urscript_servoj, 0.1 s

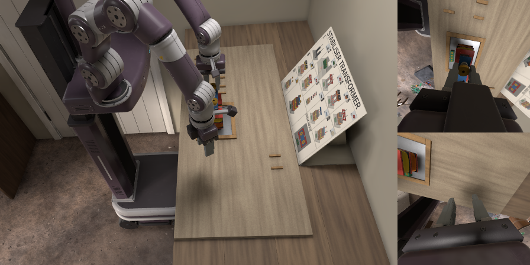R joints 29 12 36 102 0 30 125, 356 -351 170, -1 0 -100, 45 -89 -1, 40. L joints -41 23 35 79 0 42 130, 383 -90 177, 1 0 -100, 100 -2 1, 27. Torso joints 815. Base. Camera 411 -958 1007, -7 62 -78, 100 1 -9
servoj([0.4979, 0.2118, 0.6359, 1.7812, 0.0000, 0.5200, 2.1762]) # right
rq_move(147) # right
servoj([-0.7103, 0.4096, 0.6091, 1.3850, -0.0036, 0.7283, 2.2664]) # left
rq_move(183) # left
set_torso([0.815])
set_base([0.000, 0.000, 0.0000])

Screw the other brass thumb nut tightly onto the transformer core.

servoj([0.4974, 0.2117, 0.6343, 1.7801, -0.0002, 0.5229, 2.1768]) # right
servoj([-0.7091, 0.4145, 0.6105, 1.3840, -0.0019, 0.7287, 2.2645]) # left
rq_move(255) # left
set_base([0.000, 0.000, -0.0001])
